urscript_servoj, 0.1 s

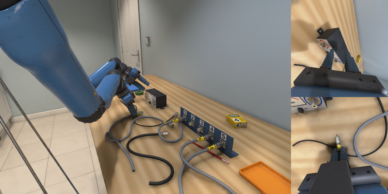R joints -51 30 69 -19 -87 57, 499 189 872, 37 -5 -93, -12 -99 0, 10. L joints 22 20 91 40 -81 -160, 654 299 964, 63 -42 -65, 34 -61 72, 36. Torso joints 695. Base. Camera 92 -556 1262, 51 79 -34, 82 -56 -5
servoj([-0.8904, 0.5260, 1.2085, -0.3259, -1.5255, 0.9956]) # right
rq_move(228) # right
servoj([0.3888, 0.3516, 1.5855, 0.6903, -1.4119, -2.7991]) # left
rq_move(158) # left
set_torso([0.695])
set_base([0.000, 0.000, 0.0000])

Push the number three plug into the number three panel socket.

servoj([-0.8897, 0.5217, 1.2574, -0.3319, -1.5661, 0.9845]) # right
rq_move(255) # right
servoj([0.3886, 0.3510, 1.5868, 0.6901, -1.4122, -2.7986]) # left
set_base([0.000, 0.000, 0.0007])
